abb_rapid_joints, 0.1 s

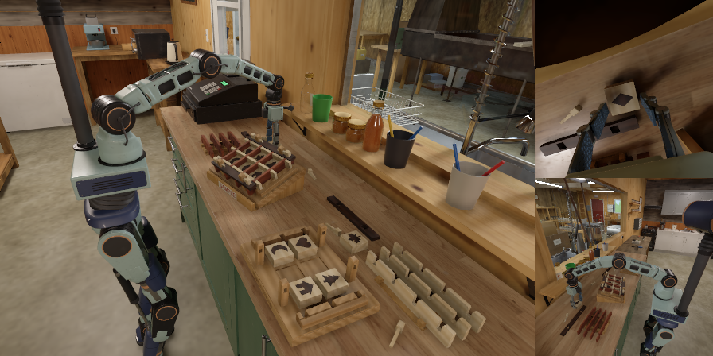R joints -16 65 1 49 -1 66 22, 675 196 36, 0 0 -100, -8 -100 0, 69. Torso joints 442. Base. Camera 64 -1110 650, 36 80 -49, 92 -40 2
MoveAbsJ [-16.5,65.2,0.9,48.8,-0.9,66.2,21.7], vmax, fine, tool0;
g_MoveTo 69.4;
Set_torso [442.1];
Set_base [0.0,0.0,0.0];

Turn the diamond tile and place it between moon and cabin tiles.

g_MoveTo 48.5;
Set_base [0.0,-0.2,0.0];
